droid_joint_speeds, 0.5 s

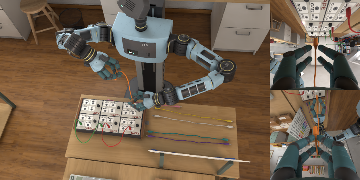R joints 126 24 -75 66 134 -91 -115, 444 -2 473, 3 67 -74, -100 4 0, 1, tips 19 -7 131, 19 11 131, -19 6 130, -19 -5 130. L joints 104 65 -103 122 -41 34 38, 429 42 192, 12 -88 -45, 99 13 0, 14, tips 18 15 131, 19 -16 131, -19 -15 131, -19 15 131. Torso joints 646. Base. Camera 965 296 1383, -45 -19 -87, -26 96 -8

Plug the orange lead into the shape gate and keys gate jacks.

[0.00, 0.00, 0.00, 0.00, 0.00, 0.00, 0.00, 1.00, 0.000, 0.000, 0.000, 0.000, 0.000, 0.000, 0.000, 0.000, 0.000, 0.000, 0.000, 0.000, 0.00, 0.00, 0.01, 0.00, 0.01, 0.00, -0.01, 1.00, 0.000, -0.012, 0.000, 0.000, 0.006, 0.000, 0.000, 0.014, 0.000, 0.000, -0.015, 0.000, 0.000, 0.000, 0.000, 0.000]
